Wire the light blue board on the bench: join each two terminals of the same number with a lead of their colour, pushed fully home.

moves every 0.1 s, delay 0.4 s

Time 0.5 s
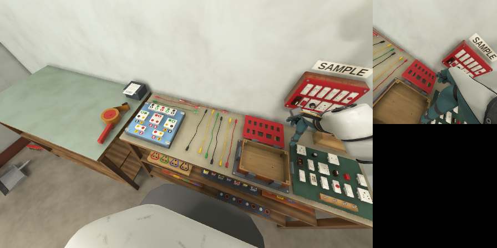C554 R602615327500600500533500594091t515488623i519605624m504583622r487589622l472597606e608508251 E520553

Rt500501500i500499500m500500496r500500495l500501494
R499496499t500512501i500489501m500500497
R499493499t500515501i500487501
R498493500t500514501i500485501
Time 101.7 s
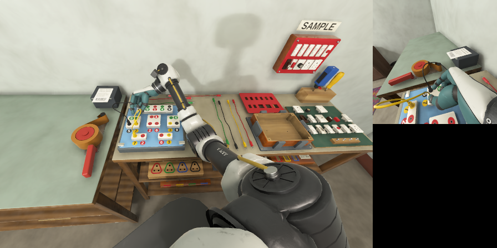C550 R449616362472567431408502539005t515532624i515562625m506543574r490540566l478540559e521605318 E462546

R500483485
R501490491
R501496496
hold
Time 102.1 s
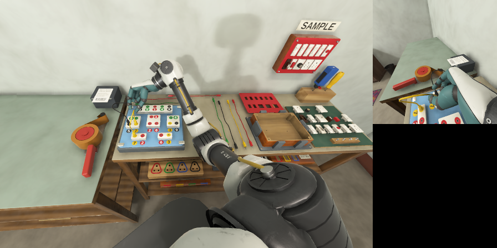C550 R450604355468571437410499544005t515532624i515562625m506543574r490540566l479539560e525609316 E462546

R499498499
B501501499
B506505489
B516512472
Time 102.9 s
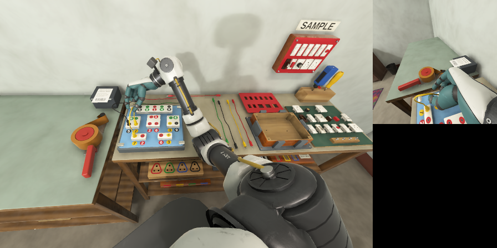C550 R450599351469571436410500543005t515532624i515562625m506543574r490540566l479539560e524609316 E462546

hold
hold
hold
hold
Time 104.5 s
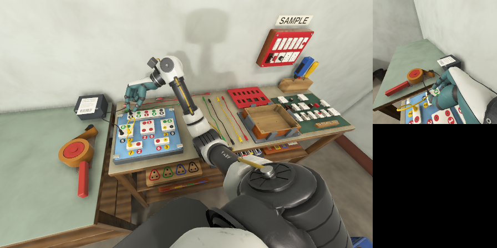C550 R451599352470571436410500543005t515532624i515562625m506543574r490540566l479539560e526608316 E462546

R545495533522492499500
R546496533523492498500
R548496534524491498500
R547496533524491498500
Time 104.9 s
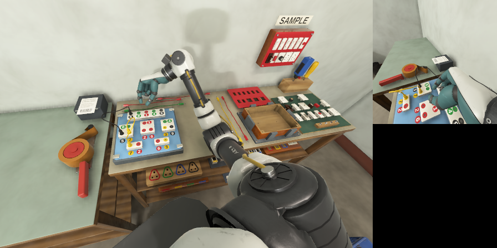C550 R463599362473579446408495538005t515532624i515562625m506543574r490540566l479539560e535603321 E462546

R548496534524491498500
R547497533524491498500
R547497533524491498500
R547499533524492497500
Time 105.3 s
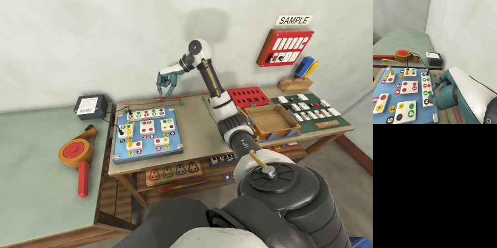C550 R483598377479594471404486524005t515532624i515562625m506543574r490540566l479539560e548595325 E462546

R548505533524492497500
R545514531523491497500
R539528527522490496500
R531540521521491496500
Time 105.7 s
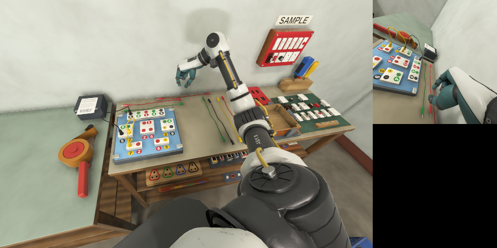C550 R503598394483599503402483506005t515532624i515562625m506543574r490540566l479539560e560588326 E462546

R525548516520491496500
R520548512517492496500
R516543509513494496500
R512535507510497498500
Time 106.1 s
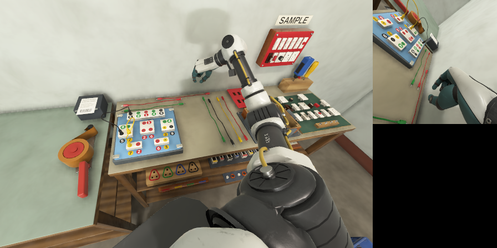C550 R521604409485593533401488489005t515532624i515562625m506543574r490540566l479539560e569584325 E462546

R509527505506499499500
R507519503
R504509501501500499500
hold
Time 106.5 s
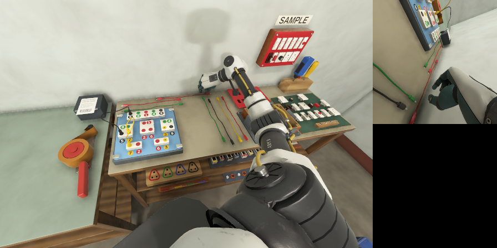C550 R531624416485584552403498476005t515532624i515562625m506543574r490540566l479539560e572588321 E462546

hold
hold
hold
hold
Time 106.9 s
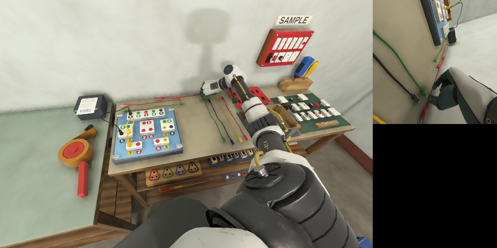C550 R534633418485581557403500475005t515532624i515562625m506543574r490540566l479539560e571590320 E462546

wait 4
R499497498
hold
hold
hold
R501502496506500503500
R502506493512500505500
R503509491515500506500
R502508491515500506500
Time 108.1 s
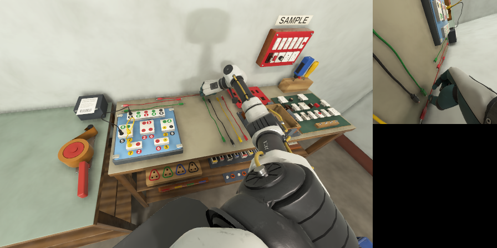C550 R534633418486581557403500475005t515532624i515562625m506543574r490540566l479539560e571590320 E462546

R501509491515500506500
R501508492514501506500t500503500i500497500
R501509495509501504500t500504499i500497499r500500499l500500499
R500509498t500504500i500497500
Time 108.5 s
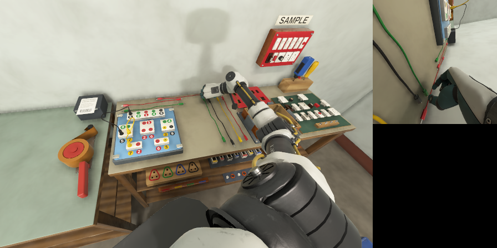C550 R534635417481572567403498475005t515532624i515562625m506543574r490540566l479539560e579590315 E462546

R499507499t500502500
R499503499t500503499i500497499m500500497r500500497l500501498
R499500501t500501500i500499500m501500500r500500501l500500501
R498499503t501504499i500497499m500500499r500500499l500500499
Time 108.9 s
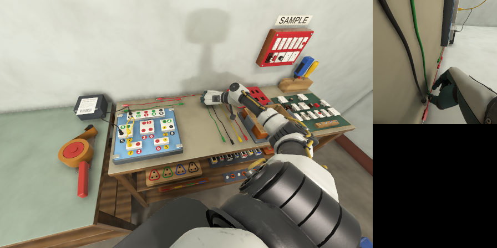C550 R535639415477557579403495476002t515534624i516560625m506543574r490540566l479539560e586589310 E462546

R498499503m500500498r500501498l501500498
Rm500500497r500500497
Rm500500497r500500497l501501498
Rm500500497r500500497l500501498
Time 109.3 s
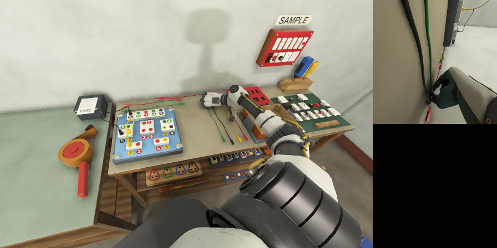C550 R535642416477556579403495475000t514537624i516557624m506543572r490540565l478539558e584591310 E462546

Rm500500497
Rr500501498l500500498
R500499499499500499500
R499498500497500499500
R499494500491500498500
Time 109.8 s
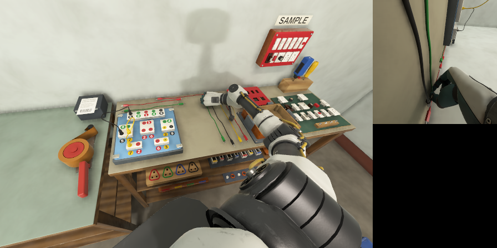C550 R534642417477556579403495475000t514538623i516556624m506544569r490540561l479540555e583592311 E462546

R499490500486500496500
R499484500487500496500t501501500i500499500
R499482500491500498500l500500501
R500486499495500499500r500500501
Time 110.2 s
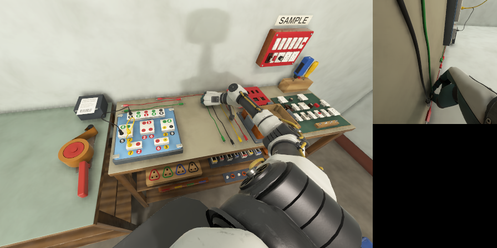C550 R534642417477559578403495475000t514538623i516556624m506544567r490541560l479540554e583592311 E462546

Ri500498500m500500501
hold
Rt500502499
R499497498t500503499
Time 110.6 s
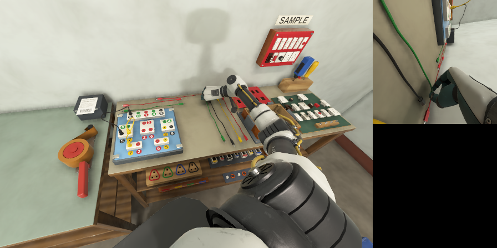C550 R534637417480572567403495476000t515538624i516556625m506543567r490541560l478540554e579591314 E462546

R494490494501499501500i500498499
R487482490502497502500
R481475485505493504500
R476470481508489506500
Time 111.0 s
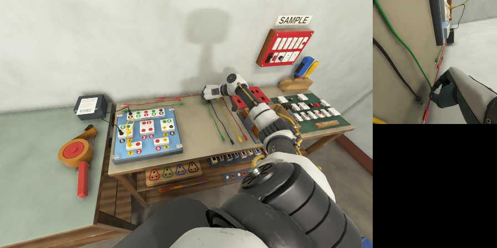C550 R534636417480573566403495476000t515538623i516556625m506543568r490541560l478540555e579590315 E462546

R470465477511485508500
R463463474512483510500
R456469471511483510500
R449479470508483508500t501503499i501497499m500500499
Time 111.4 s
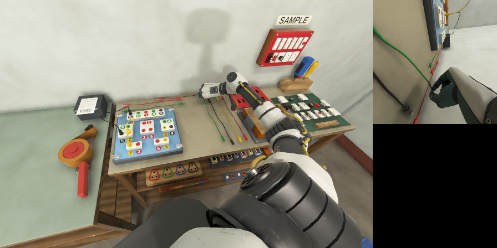C550 R528629412472568568405493469000t515539623i516556625m506544568r490541560l478540555e583587313 E462546

R444492470503484504500t500503500
R442501473498485499500t500502500i500498500
R444508481493488493500
R448514490490492488500t500503499
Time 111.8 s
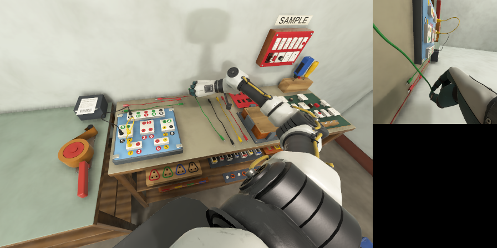C550 R511616402449553568416488447000t515539623i516556625m506544568r490541560l478540555e589580312 E462546

R459520502488496482500i500497499m500500501
R470525509488499478500
R480528510488500477500t501503499
R489530506489501479500t501504499i501496499
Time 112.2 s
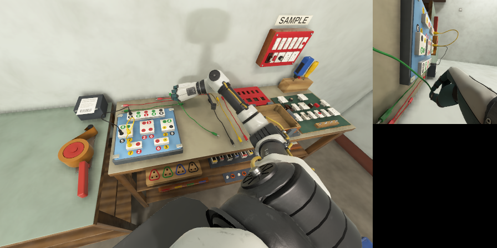C550 R487618392439558554428488432000t515539624i516556625m506544567r490541560l478540555e574596314 E462546

R495526502493501486500t501505499m500500499r500500499
R499519499i501495498m500501498l500501499
R501509499
R501503499t500503499i500497499
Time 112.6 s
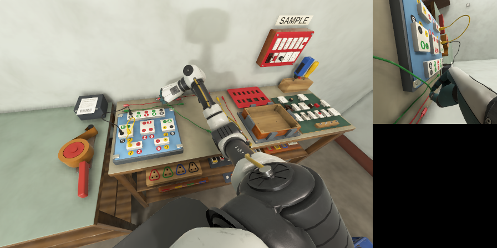C550 R476630395458582540427497431000t515539624i516556625m506544568r490541560l478540555e542604320 E462546

Rm500499501l501500500
Rl501499501
Rr500500501
Rt500501499i500499499m500500502r500500502l500500502
